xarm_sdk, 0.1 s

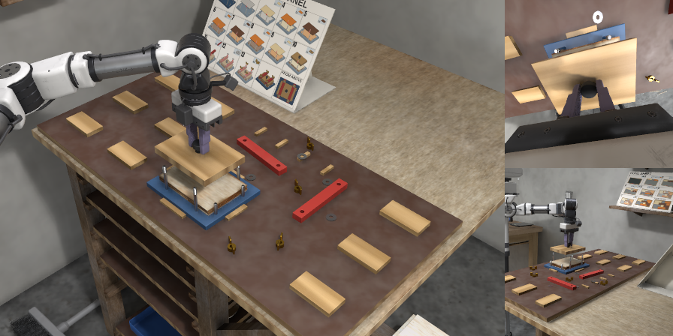R 741 -217 1025, 0 0 -100, -40 -92 0, 27. Base. Camera -219 -718 1837, 72 28 -63, 36 -93 0
arm.set_servo_cartesian([741.5, -216.7, 1025.4, -179.9, 0.3, -23.5])
arm.set_gripper_position(209)
base.move(0.0, 0.0, 0.0)

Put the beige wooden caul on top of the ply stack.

arm.set_servo_cartesian([743.1, -215.3, 1021.6, -179.7, 0.3, -23.5])
arm.set_gripper_position(2)
base.move(0.0, -0.1, 0.0)
